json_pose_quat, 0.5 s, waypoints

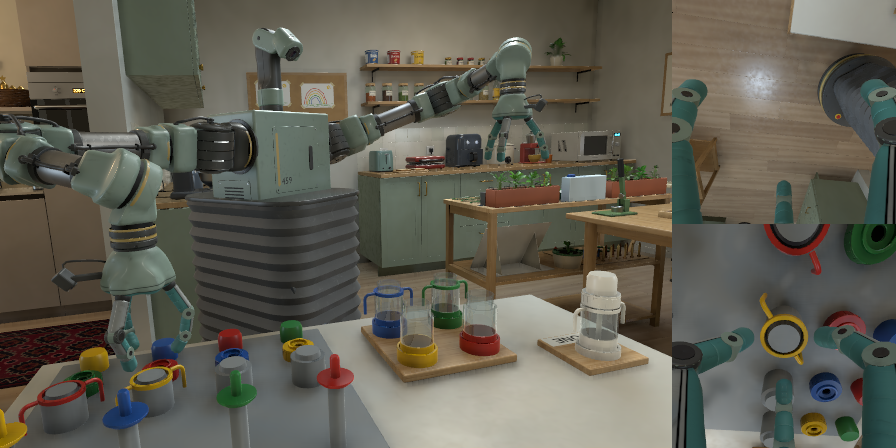R 272 -533 100, 0 0 -100, -47 89 0, 63, tips 0 -39 146, 35 19 146, -34 20 147. L 526 338 336, 0 0 -100, 0 -100 0, 142, tips 0 82 147, 71 -41 147, -71 -41 147. Base. Camera 858 -842 373, -60 78 -17, 80 60 -4
{"right": {"position": [0.272, -0.533, 0.100], "rotation": [0.001, 0.240, -0.971, 0.001], "gripper": 0.063, "thumb": [0.000, -0.039, 0.146], "index": [0.035, 0.019, 0.146], "middle": [-0.034, 0.020, 0.147]}, "left": {"position": [0.526, 0.338, 0.336], "rotation": [0.000, -1.000, 0.000, 0.001], "gripper": 0.142, "thumb": [0.000, 0.082, 0.147], "index": [0.071, -0.041, 0.147], "middle": [-0.071, -0.041, 0.147]}, "base": [0.000, 0.000, 0.000]}

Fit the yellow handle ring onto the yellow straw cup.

{"right": {"position": [0.273, -0.531, 0.061], "middle": [-0.034, 0.019, 0.147]}, "left": {"position": [0.526, 0.338, 0.337], "rotation": [0.000, -1.000, 0.000, 0.000]}}
